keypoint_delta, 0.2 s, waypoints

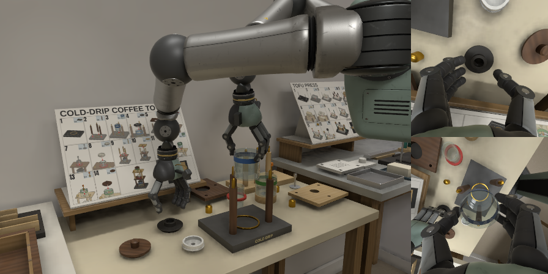R 117 220 873, 9 98 16, 88 0 -47, 68, tips 0 -44 145, 23 36 146, 0 42 147, -23 37 146. L -113 388 890, 0 100 0, -75 0 -66, 53, tips 0 36 145, 23 -34 147, 0 -34 147, -23 -34 147. Base. Camera 466, 0 20 98, 100 1 0

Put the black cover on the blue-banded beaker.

R500556501511500492487501505t500516498i500493499m500489499r500492499 L501499501496500497503501503t500501500i500500500m500500500r500500500 B500500500
